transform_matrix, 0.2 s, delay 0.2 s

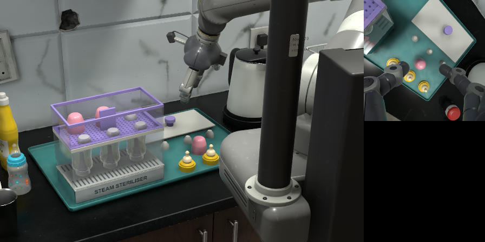R 664 77 213, 35 13 -93, 77 -60 20, 54, tips 0 -39 176, 30 122 159, 0 38 179, -30 124 157. Base. Camera -810 524 874, 86 -25 -44, -27 -96 1
matrix: 0.535 0.770 0.346 0.664 0.787 -0.604 0.127 0.077 0.307 0.205 -0.930 0.213; gripper: 0.054; thumb: 0.000 -0.039 0.176; index: 0.030 0.122 0.159; middle: 0.000 0.038 0.179; ring: -0.030 0.124 0.157
base: 0.000 0.000 0.000

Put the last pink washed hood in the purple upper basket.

matrix: 0.516 0.776 0.364 0.670 0.803 -0.586 0.111 0.047 0.299 0.235 -0.925 0.122; thumb: 0.000 -0.040 0.176; index: 0.030 0.125 0.157; ring: -0.030 0.124 0.158
